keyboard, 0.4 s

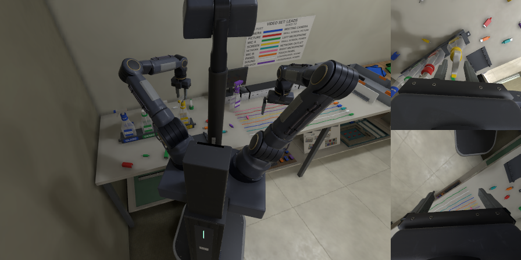R 385 651 799, 0 100 0, -97 0 24, 110. L -107 711 1065, -2 100 -4, 93 1 -36, 40. Base. Camera 970, -2 69 73, 100 3 0

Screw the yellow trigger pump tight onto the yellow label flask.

L> r13 q36
